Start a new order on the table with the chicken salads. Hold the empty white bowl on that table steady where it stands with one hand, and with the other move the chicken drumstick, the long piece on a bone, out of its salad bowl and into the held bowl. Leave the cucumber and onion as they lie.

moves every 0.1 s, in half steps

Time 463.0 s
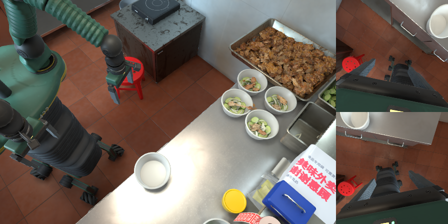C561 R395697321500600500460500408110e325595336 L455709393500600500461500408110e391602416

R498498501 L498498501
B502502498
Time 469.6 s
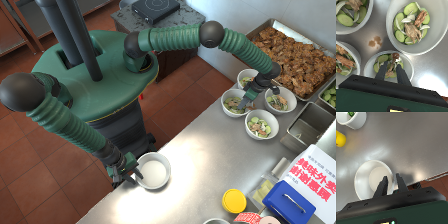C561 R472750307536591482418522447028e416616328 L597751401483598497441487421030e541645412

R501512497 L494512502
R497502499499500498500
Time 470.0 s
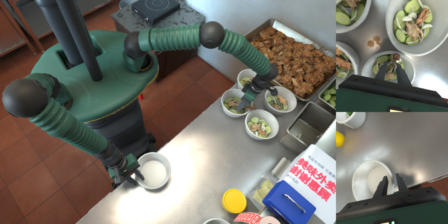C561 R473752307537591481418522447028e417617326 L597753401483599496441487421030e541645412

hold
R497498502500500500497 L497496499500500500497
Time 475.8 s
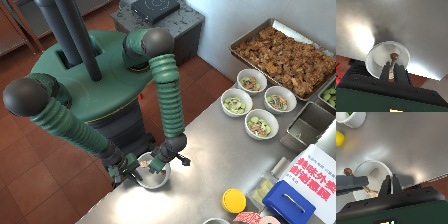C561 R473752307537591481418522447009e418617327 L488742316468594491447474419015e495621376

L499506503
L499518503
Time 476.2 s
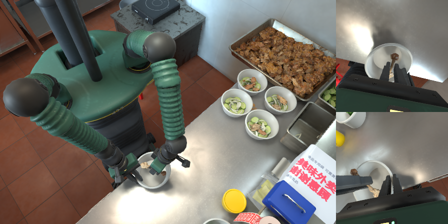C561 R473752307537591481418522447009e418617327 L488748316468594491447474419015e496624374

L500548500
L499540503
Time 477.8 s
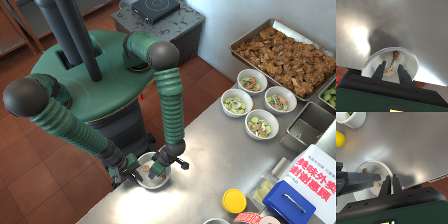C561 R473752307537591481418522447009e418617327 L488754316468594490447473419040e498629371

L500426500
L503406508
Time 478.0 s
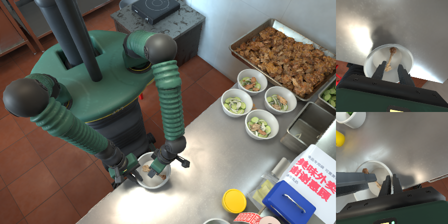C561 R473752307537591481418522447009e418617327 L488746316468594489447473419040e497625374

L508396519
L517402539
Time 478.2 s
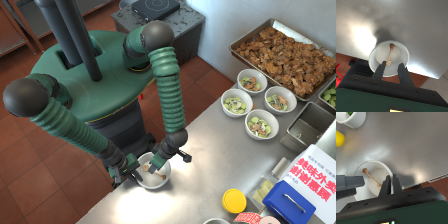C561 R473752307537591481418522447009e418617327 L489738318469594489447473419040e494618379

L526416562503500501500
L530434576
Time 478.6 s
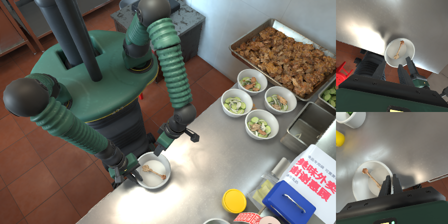C561 R473752307537591481418522447009e418617327 L496723334469594489447473419040e492607393

L522480553
L513488530
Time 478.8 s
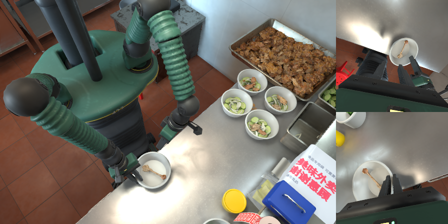C561 R473752307537591481418522447009e418617327 L498721338468594489447473419040e491605397

L505494514
hold
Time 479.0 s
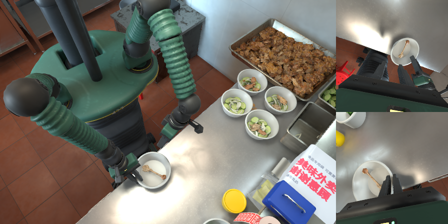C561 R473752307537591481418522447009e418617327 L498721339468594490447474419040e491605398

hold
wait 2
R498496501500500500531
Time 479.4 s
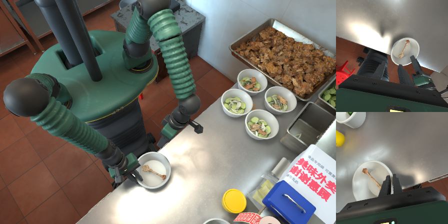C561 R473752307537591481418522447009e418617327 L498721339468594490447474419040e491605398

hold
hold
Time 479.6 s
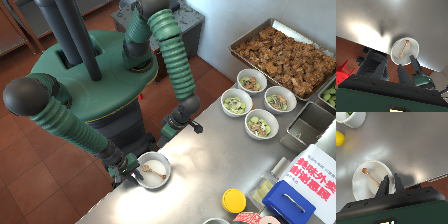C561 R473752307536591481418522447026e418617327 L498721339468594490447474419040e491605398

hold
hold
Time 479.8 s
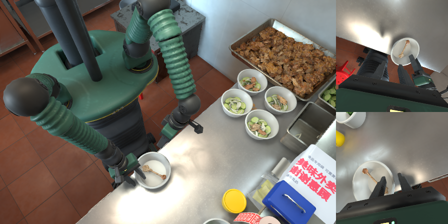C561 R473752307537591481418522447040e418617327 L498721339468594490447474419040e491605398

hold
R499496503
R495486503
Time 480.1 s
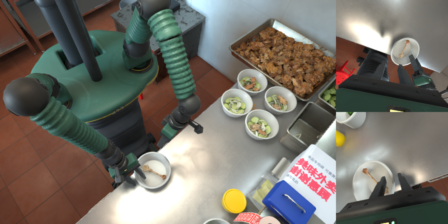C561 R473751307537591481418522447040e418617327 L498721339468594490447474419040e491605398

R487472506
R479450512
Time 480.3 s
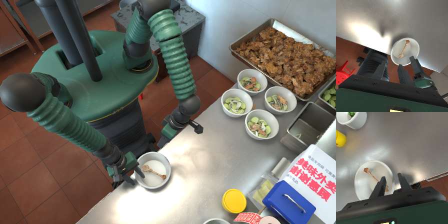C561 R471748308537591481418522447040e416615329 L498721339468594490447474419040e491605398

R472430512
R461416507
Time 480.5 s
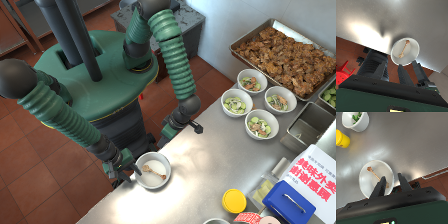C561 R468740309537591481418522447040e412609334 L498721339468594490447474419040e491605398

R456410499
R456414489
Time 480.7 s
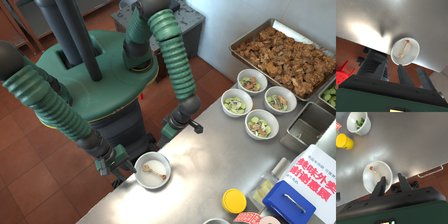C561 R464731308537591481418522447040e406603342 L498721339468594490447474419040e491605398

R460426481
R469446483
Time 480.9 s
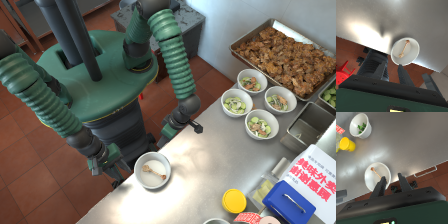C561 R460724306537591481418522447040e400600349 L498721339468594490447474419040e491605398

R479464487
R489482495
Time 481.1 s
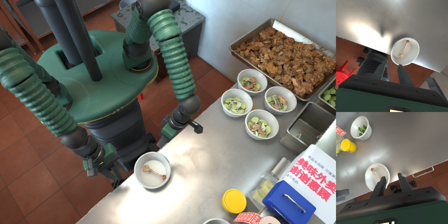C561 R458721305537591481418522447040e398598353 L498721339468594490447474419040e491605398

hold
hold
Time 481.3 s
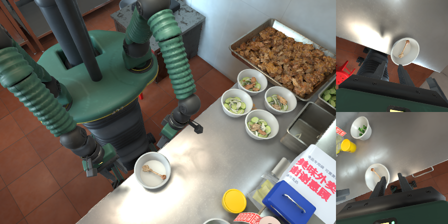C561 R458721305537591481418522447040e397598353 L498721339468594490447474419040e491605398

hold
hold
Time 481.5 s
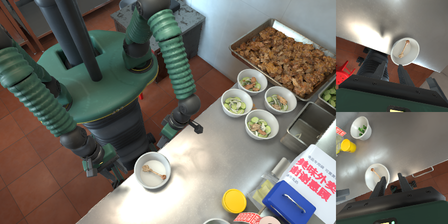C561 R458721305537591481418522447040e397598353 L498721339468594490447474419040e491605398

hold
hold
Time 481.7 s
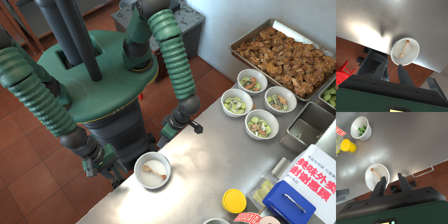C561 R458721305537591481418522447040e397598353 L498721339468594490447474419040e491605398

hold
hold
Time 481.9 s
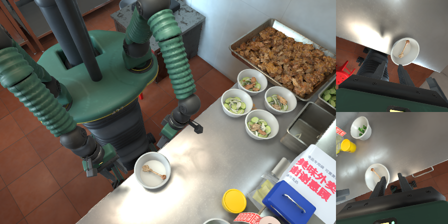C561 R458721305537591481418522447040e397598353 L498721339468594490447474419040e491605398

done
